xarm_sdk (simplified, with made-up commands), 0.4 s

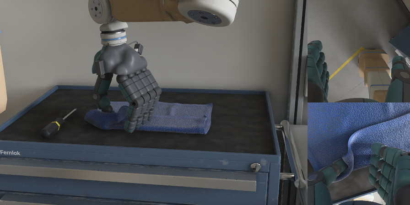R 296 -546 34, -9 -5 -99, -89 -44 10, 55, tips 0 -42 179, 43 39 183, 14 39 183, -14 39 183, -43 39 183. L 651 242 98, 0 0 -100, 0 -100 0, 156, tips 0 97 180, 43 -93 183, 14 -93 183, -14 -93 183, -43 -93 183. Camera -586 -41 407, 79 -53 -32, -56 -82 -3
right.set_servo_cartesian([295.7, -546.0, 34.4, 174.1, -0.5, -63.7])
right.set_gripper_position(300)
right.move_thumb(0.0, -42.2, 179.4)
right.move_index(42.7, 38.9, 183.4)
right.move_middle(14.2, 38.9, 183.4)
right.move_ring(-14.2, 38.9, 183.4)
right.move_little(-42.7, 38.8, 183.4)
left.set_servo_cartesian([651.4, 241.6, 98.1, -179.9, 0.1, 0.0])
left.set_gripper_position(850)
left.move_thumb(0.0, 96.6, 180.2)
left.move_index(42.7, -93.4, 183.4)
left.move_middle(14.2, -93.4, 183.4)
left.move_ring(-14.2, -93.4, 183.4)
left.move_little(-42.7, -93.4, 183.4)

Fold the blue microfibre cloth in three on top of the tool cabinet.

right.set_servo_cartesian([301.6, -544.0, 32.4, 175.1, -0.4, -63.7])
right.set_gripper_position(310)
right.move_thumb(0.0, -40.4, 179.3)
right.move_index(42.7, 35.8, 182.9)
right.move_middle(14.2, 35.8, 182.9)
right.move_ring(-14.2, 35.8, 182.9)
right.move_little(-42.7, 35.8, 182.9)
left.set_servo_cartesian([651.7, 241.5, 98.0, -179.8, 0.1, 0.0])
